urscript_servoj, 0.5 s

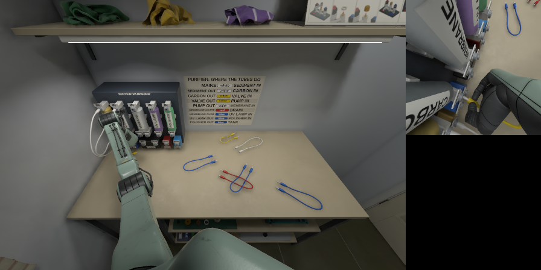R joints 30 54 59 -4 -94 139, 770 -410 143, 77 -6 -64, -63 -29 -72, 0, tips 24 42 129, 24 67 131, 8 54 75, -14 52 67. Torso joints 572. Base. Head -63 43. Camera 68 -74 758, 33 -66 -68, -89 -45 0
servoj([0.5278, 0.9397, 1.0241, -0.0720, -1.6436, 2.4204])
rq_move(255)
set_thumb([0.024, 0.042, 0.129])
set_index([0.024, 0.067, 0.131])
set_middle([0.008, 0.054, 0.075])
set_ring([-0.014, 0.052, 0.067])
set_torso([0.572])
set_base([0.000, 0.000, 0.0000])
set_head([-1.1080, 0.7491])

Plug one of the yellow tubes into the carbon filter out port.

servoj([0.5276, 0.9150, 1.0580, -0.1045, -1.6110, 2.4272])
set_thumb([0.028, 0.066, 0.115])
set_index([0.031, 0.043, 0.113])
set_ring([-0.014, 0.052, 0.068])
set_base([0.000, 0.000, -0.0005])
set_head([-1.1053, 0.7491])
